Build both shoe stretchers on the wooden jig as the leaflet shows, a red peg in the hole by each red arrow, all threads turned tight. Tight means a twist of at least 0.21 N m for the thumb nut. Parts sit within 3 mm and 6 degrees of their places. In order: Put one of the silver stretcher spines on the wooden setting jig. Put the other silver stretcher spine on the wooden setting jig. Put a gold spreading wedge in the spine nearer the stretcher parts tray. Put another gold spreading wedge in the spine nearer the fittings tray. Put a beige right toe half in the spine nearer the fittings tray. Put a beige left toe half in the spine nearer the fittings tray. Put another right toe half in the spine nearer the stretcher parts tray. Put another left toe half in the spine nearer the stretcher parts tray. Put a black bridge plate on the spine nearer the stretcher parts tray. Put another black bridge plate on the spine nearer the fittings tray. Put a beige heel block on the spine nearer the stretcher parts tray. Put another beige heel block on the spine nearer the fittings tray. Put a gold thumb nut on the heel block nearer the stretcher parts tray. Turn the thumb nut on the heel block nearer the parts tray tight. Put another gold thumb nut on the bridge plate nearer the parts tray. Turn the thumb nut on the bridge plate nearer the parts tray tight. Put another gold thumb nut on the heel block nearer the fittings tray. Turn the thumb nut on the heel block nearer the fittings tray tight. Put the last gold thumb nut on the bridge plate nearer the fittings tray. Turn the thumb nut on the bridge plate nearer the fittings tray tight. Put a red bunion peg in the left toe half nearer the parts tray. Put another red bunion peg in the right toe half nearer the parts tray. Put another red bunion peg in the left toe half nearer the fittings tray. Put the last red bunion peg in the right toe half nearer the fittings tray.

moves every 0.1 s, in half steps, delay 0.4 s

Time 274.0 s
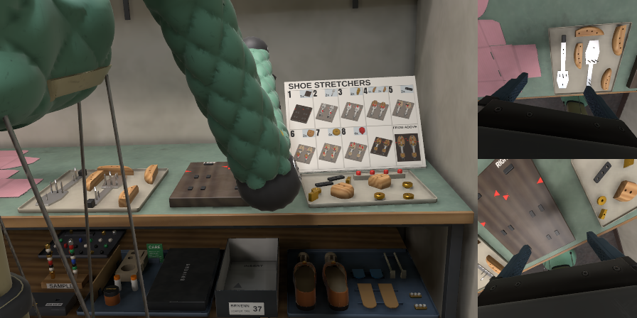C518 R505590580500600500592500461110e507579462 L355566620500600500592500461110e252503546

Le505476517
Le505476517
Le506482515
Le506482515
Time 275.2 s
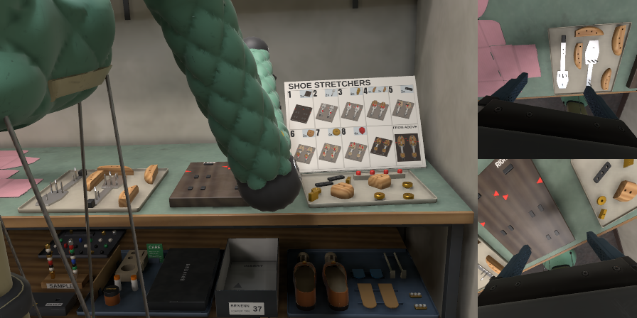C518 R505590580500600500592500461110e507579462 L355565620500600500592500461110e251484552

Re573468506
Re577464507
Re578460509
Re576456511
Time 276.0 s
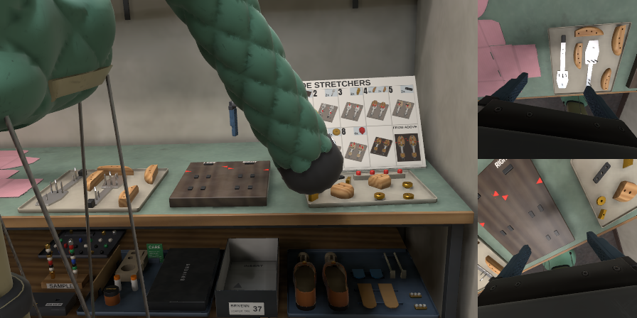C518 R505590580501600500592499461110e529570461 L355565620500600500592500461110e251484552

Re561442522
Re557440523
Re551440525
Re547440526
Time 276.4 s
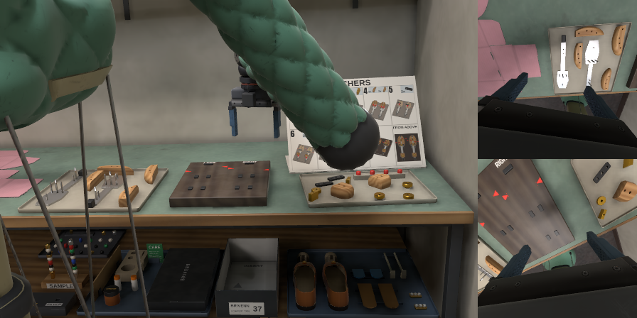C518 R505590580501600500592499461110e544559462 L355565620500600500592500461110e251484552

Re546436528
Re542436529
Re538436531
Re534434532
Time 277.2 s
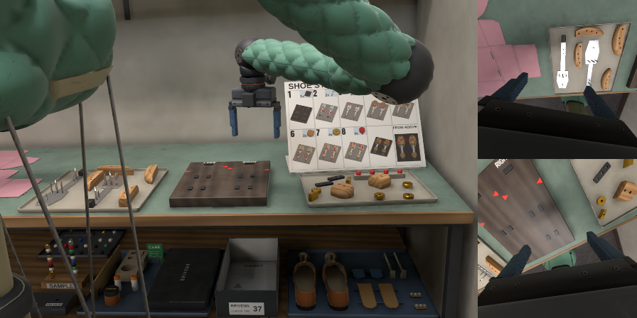C518 R505590580501600500592499461110e567531470 L355565620500600500592500461110e251484552

Re500486515
hold
R501496498
hold
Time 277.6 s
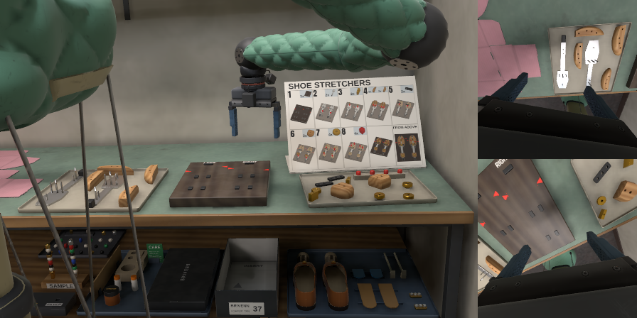C518 R505589581501600500592499461110e572519474 L355565620500600500592500461110e251484552

R503498497 L503496495
R523498500 L521496486500496500500
R551498502 L544498473500494500500
R579498506 L569498459500490500500
R598498507500500500469 L585496448500486500470
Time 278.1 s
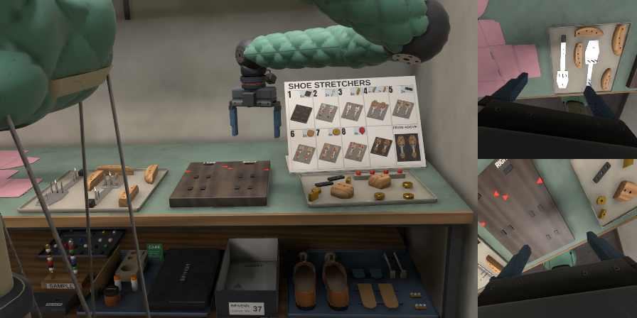C518 R505590580500600500592500461110e573518474 L355565619500600500592500461110e250484552

R604498507 L591500447500486500500e552538541
R607498509500502500460 L588508445500486500460e558540543
R602498508500502500460 L580528452502488499460
R602500508502500499460e510484497 L570554455500488500463
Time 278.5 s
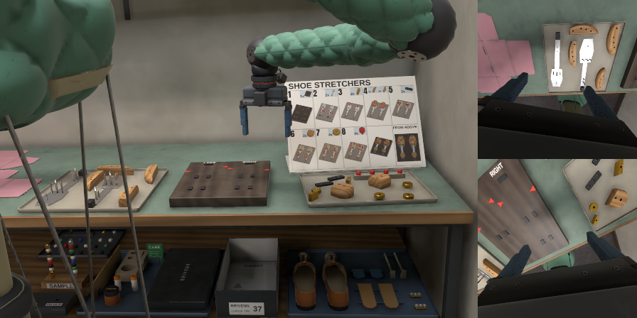C518 R518590582500600500592500461110e576515469 L366566613500600500594500467110e256489556

R605510509502500499460e506488498 L556576463500488500500
R598522509e498500507 L541586476500490500500
R592542507e491510511 L528596481500492500500
R581556506502502499500 L519598486502492499500
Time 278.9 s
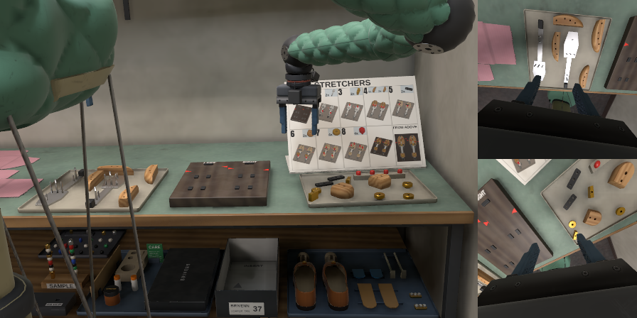C518 R540590584500600499592500461056e581511465 L384570602500600500597500477045e267499563

R559572504 L512594490502494499500
R540580501 L506588492500494500500
R521574500 L505574494
R508554500 L501556498501496498500e521526502
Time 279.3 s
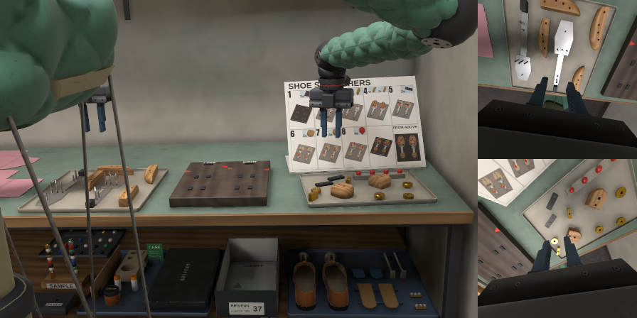C518 R562598586499600500592500460026e580512464 L393590598500600500599500484037e274510564

R499528498 L499530498
hold
hold
hold
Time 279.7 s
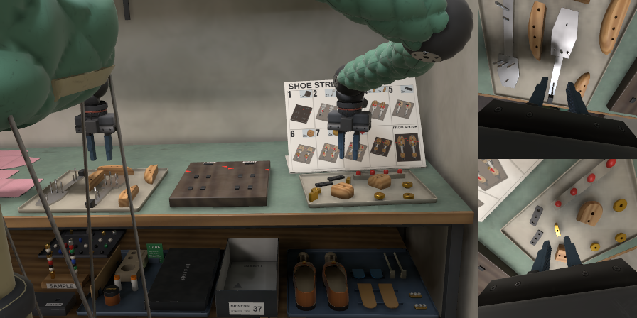C518 R570614587499600500592501460026e577518466 L394609597500600499599500488037e278517563

hold
hold
R498496501
L499496498
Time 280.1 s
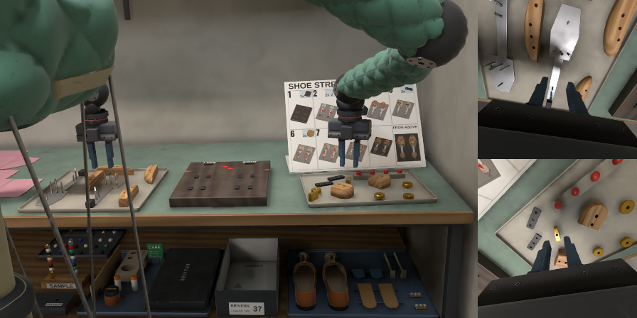C518 R570616587500600500592500460026e576519466 L394611597500600500599500489037e278518563

hold
R499496496
hold
R499496498
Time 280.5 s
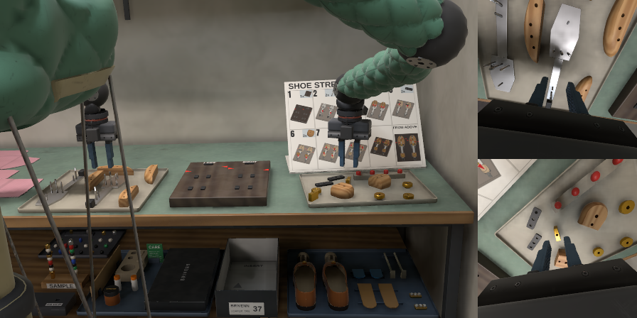C518 R569616587500600500592500460026e576519466 L394611597500600500599500489037e278518563

L498504499
L497522497
L497542497501498502500
L498554499
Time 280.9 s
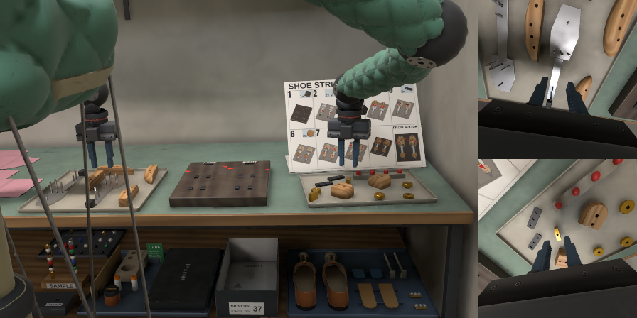C518 R569616587500600500592500460026e576519466 L394611597500600500599500489037e278518563

L499556498
L499550496
L499540498
L499528498
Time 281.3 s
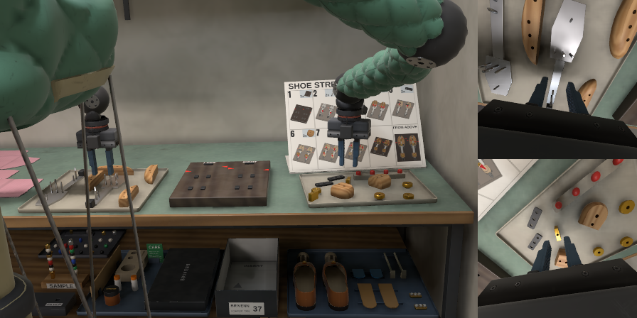C518 R569616587500600500592500460026e576519466 L394620597500600500599500490037e280521562

L499516498
hold
hold
L499496498500500500463
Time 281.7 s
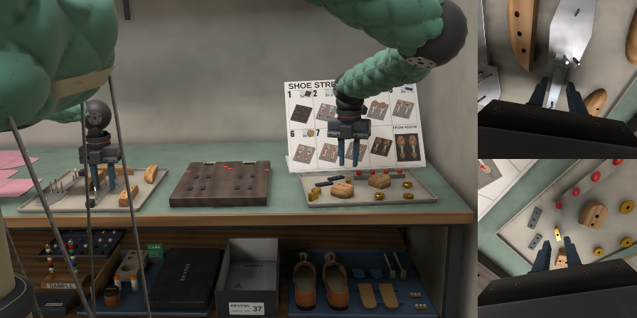C518 R569616587500600500592500460026e576519466 L394629597499600500599501490037e282526561

hold
hold
hold
L499496498
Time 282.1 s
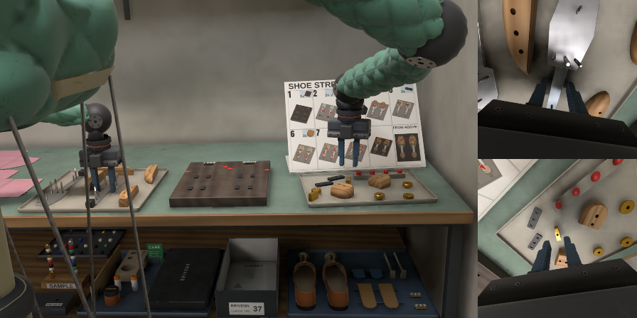C518 R569616587500600500592500460026e576519466 L394630597500600500599500490036e282526560

L499480498
L499456498e500482513
L501426498
L508406498
L534412496
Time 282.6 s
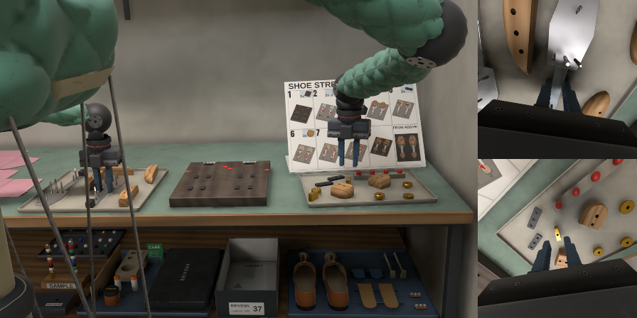C518 R569616587500600500592500460026e576519466 L394630596499600500599501490022e282526560

L567430495
L593454496e576520540
L601476496e590528538
L605486496e597534534
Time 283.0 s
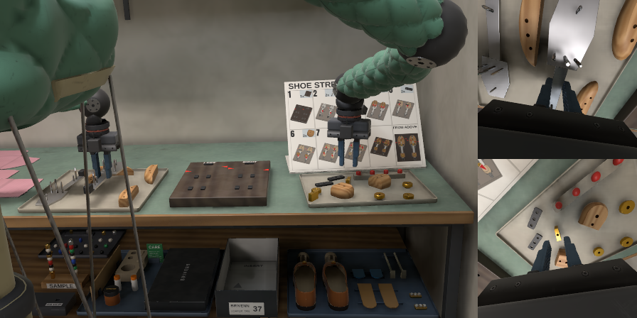C518 R569616587500600500592500460026e576519466 L395614596500600500599500490022e280520563

L602492493e598536530
L602496493e602534527
L604496493e605530524
L605496495e608528521
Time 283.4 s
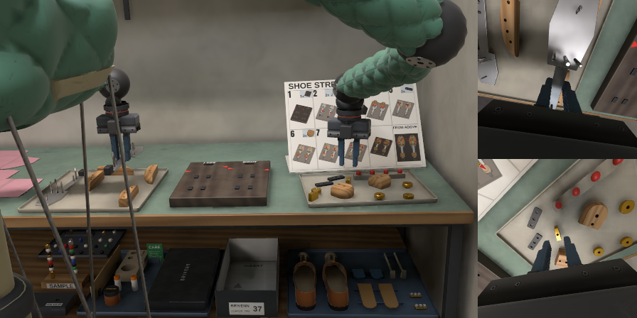C518 R569616587500600500592500460026e576518466 L415606596499600500599501490022e297525570

L605496495e609526518
L603496495e608522514
L605496495e612518511
L603496495e610514507
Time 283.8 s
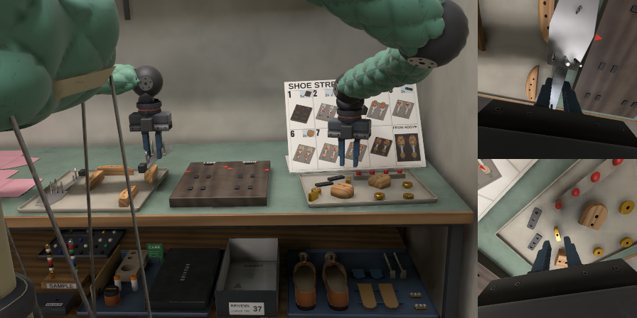C518 R569616587500600500592500460026e576518466 L438606595499600500599501490022e317531575

L605494495e614512504
L601496496501498498500e613510501
L600500494e613506496
L598508494
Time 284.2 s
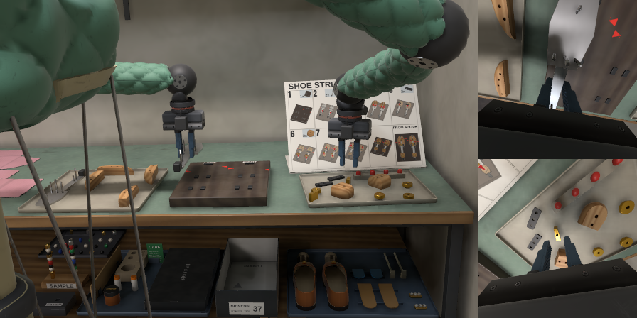C518 R570616587500600500592500460026e576518466 L461606594499600500599501490022e340535578

L594520495
L565538496
L534548496
L508548500
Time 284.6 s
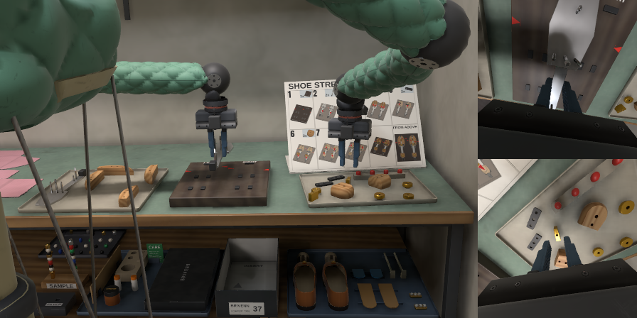C518 R570616587500600500592500460026e576518466 L484607593500600500600500491022e362536577

L498538501
L496520499
hold
hold
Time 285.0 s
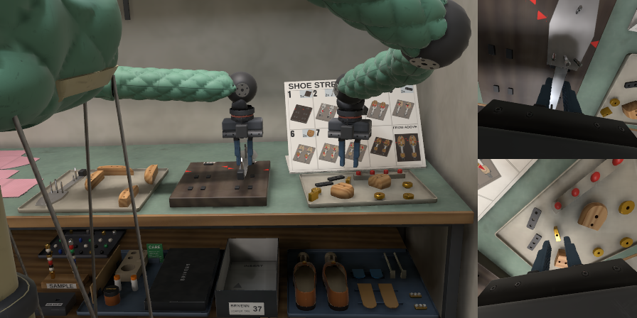C518 R570616587500600500592501460026e576518466 L497616592500600500600500490022e373540573

hold
hold
hold
L496496499
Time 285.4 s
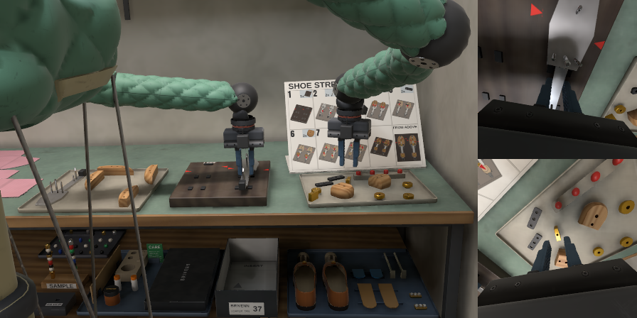C518 R569616587500600500592500460026e576518466 L497620593500600500600500490022e373541572

hold
hold
hold
L498500499501500502500e521494500
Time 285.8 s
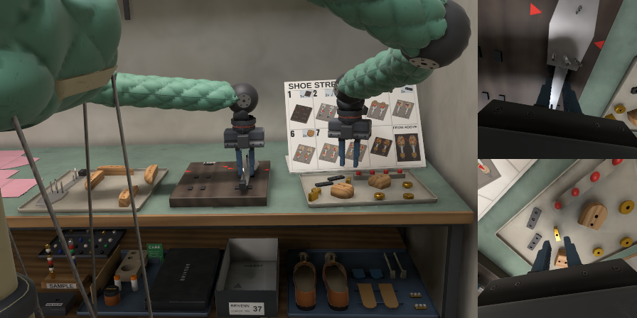C518 R570616587500600500592500460026e576518466 L497620593500600500600500490022e373541572

L496502499499500502500
L496504499
L495504497
L498502499
L498500499
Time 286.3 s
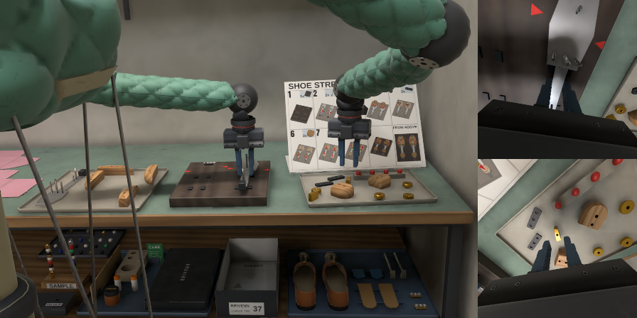C518 R570616587500600500592500460026e576518466 L497621593499600500600501490022e374541572

L499500498
hold
L497496497
L495496497
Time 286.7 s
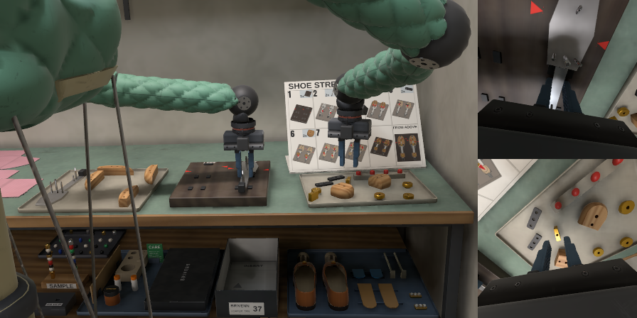C518 R570616587500600500592500460026e576518466 L497622593499600499600501490022e374541572

hold
L496498499
L498502499
L498504499
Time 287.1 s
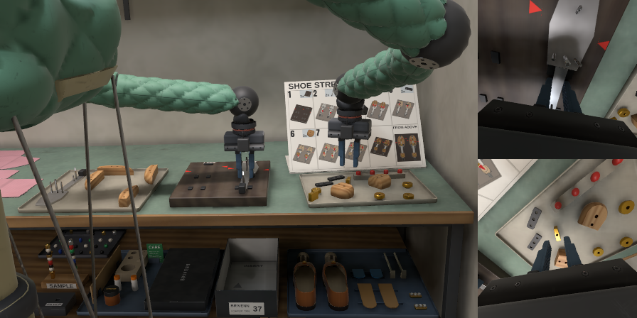C518 R570616587500600500592500460026e576518466 L497623593499600500600501491022e374541571

hold
L498500499
hold
hold
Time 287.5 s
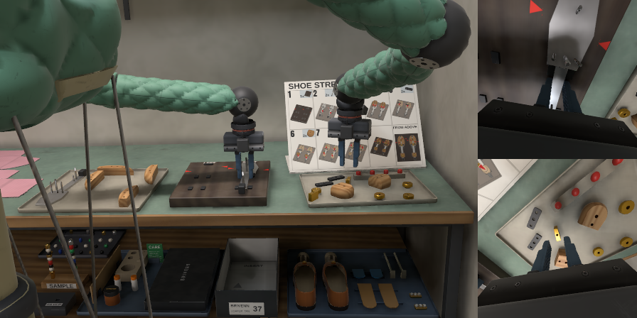C518 R570616587500600500592500460026e576518466 L497624593499600500600501491022e374542571

L498500499498500501510
L498500499498500501508
hold
hold
L498484499
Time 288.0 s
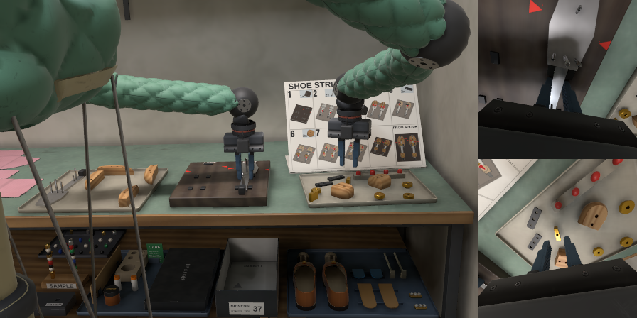C518 R569616587500600500592500460026e576518466 L496624593499600499600501490022e374542571

L498464499
L496438499
L492414500e498470523
L468414503e477468528
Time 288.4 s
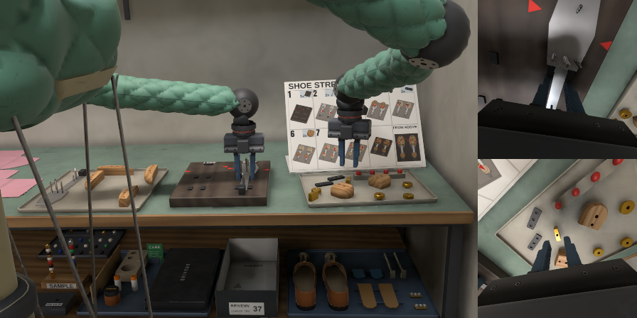C518 R570616587500600500592500460026e576518466 L496623593499600499600501490030e374542571

L429440508e444480523
L401470510e421492515
L391486513500502500500e413494509
L393496512500502500503e416494504
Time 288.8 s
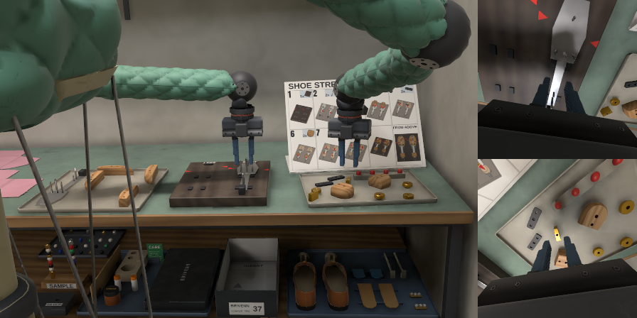C518 R570616587500600500592501460026e576518466 L494608593499600499600501491030e369536576

L393498512500502500500e417492501
L393498512e414490498
L395498512e415488495
L395498512500502500500e417486493
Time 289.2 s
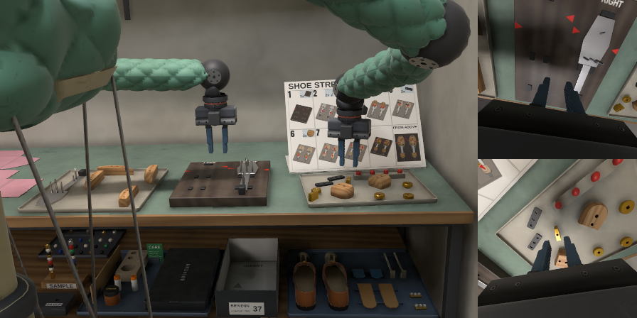C518 R569616587500600500592500460026e576518466 L472604596499600500599501490030e348534579

L395498512e418484491
L391498513500502500504e416480489
L393498512
L391498513
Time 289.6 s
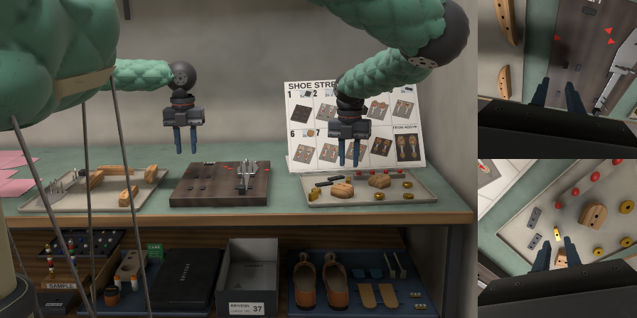C518 R570616587500600500592500460026e576518466 L450604599499600500599501488033e326531578

L391498513500502500500
L393498510
L397496511e430468481
L393498512500502500500e429464479
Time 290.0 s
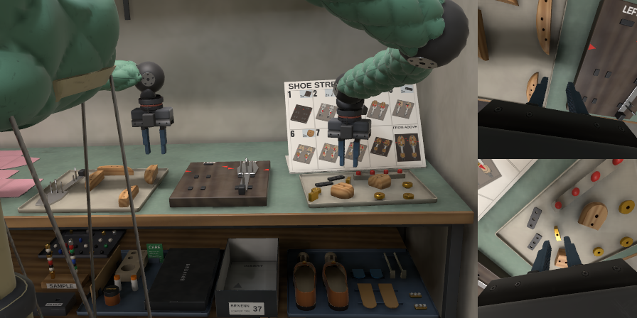C518 R569616587500600500592500460026e576518466 L427604602499600500599501488037e305526574

L391498513e431464476
L395498510e434466473
L397496511e440464474
L397500511500502500500
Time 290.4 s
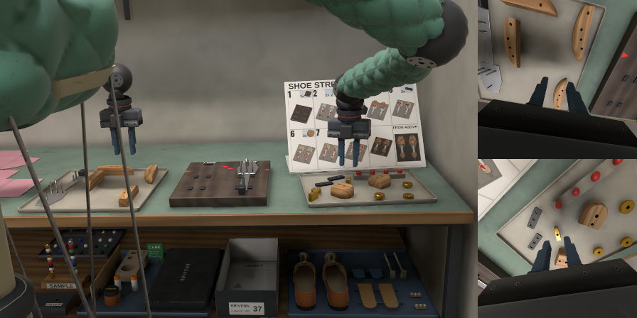C518 R569616587500600500592500460026e576518466 L404604605500600500599500486037e286518568

L395504512
L401516510500502500500
L407532510
L431542506
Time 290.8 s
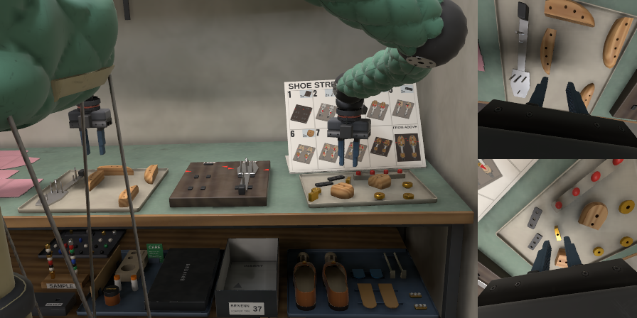C518 R569616587500600500592500460026e576518466 L381604608500600500599500485037e270509561

L459540503
L485530500
hold
hold
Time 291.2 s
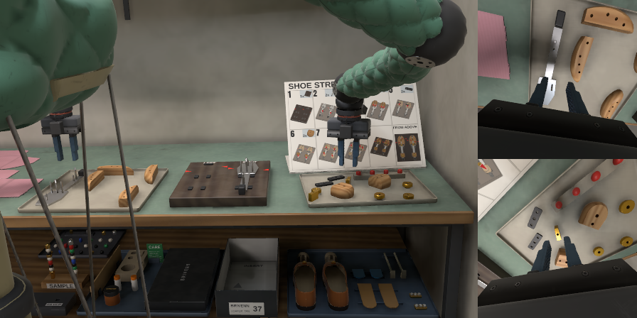C518 R569616587500600500592500460026e576519466 L362611610500600500599500484037e260504554

L503496495
hold
hold
hold
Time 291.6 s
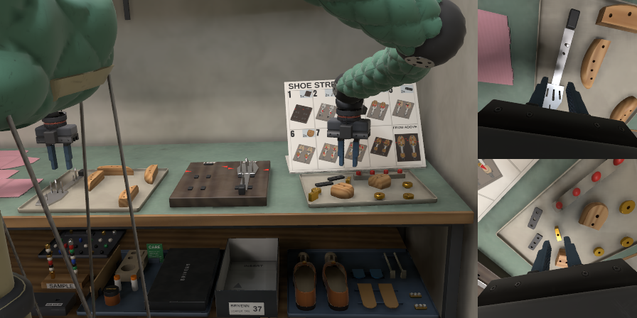C518 R569616587500600500592500460026e576519466 L360615611500600500599500484037e260505553

L503496497
hold
hold
hold
L501522498
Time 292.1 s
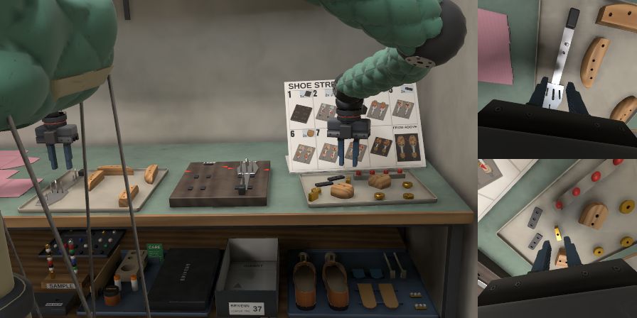C518 R569616587500600500592500460026e576519466 L360615610500600500599500484037e260505553

L501546498e527528513
L501556498
L500552500
L499540496
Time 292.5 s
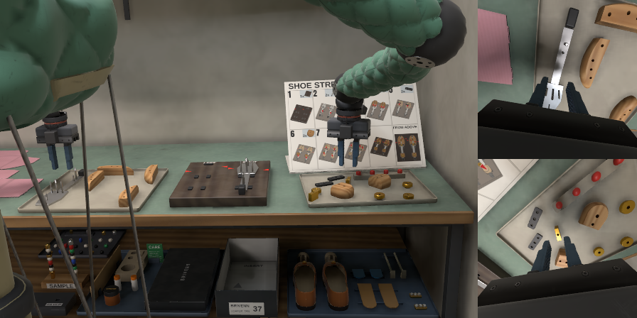C518 R569616587500600500592500460026e576518466 L360615610500600500599500484037e261506553

L501526496500500500464
L501510498
L501500498
hold
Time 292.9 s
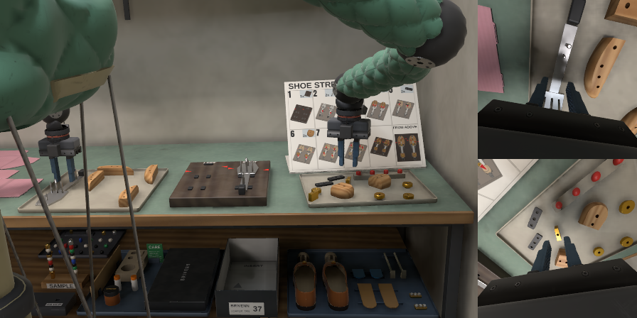C518 R569616587500600500592500460026e576519466 L360628610500600500599500484037e264512554

L499494498
L499474498
L501446498502502499500
L508416498500510500500
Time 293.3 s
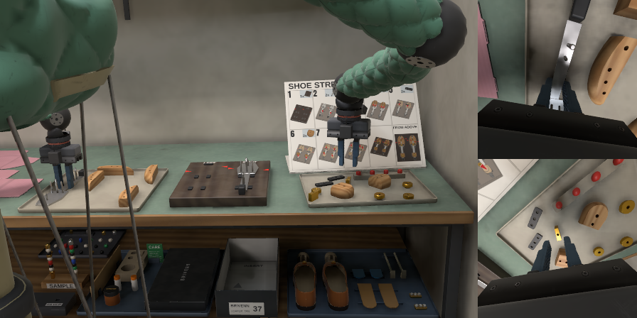C518 R569616587500600500592500460026e576519466 L360630610500600499599500484022e265513554

L517400495500520500500
L540412493500538500500e513480523
L564438490500556500500e533496536
L576466488501562502500e550514542
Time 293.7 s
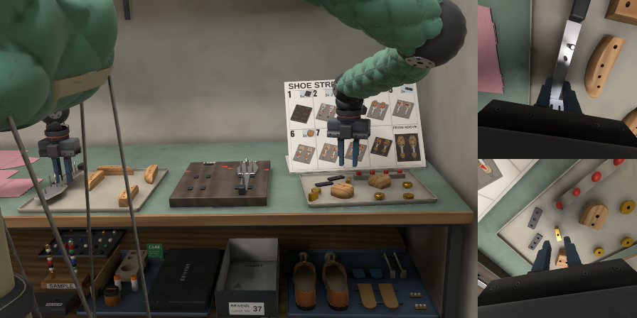C518 R569616587500600500592500460026e576519466 L361620610500600500598500481022e262508554

L580480487501564502500
L578488488498564501500
L577492486498564501500
L577494486500562500500
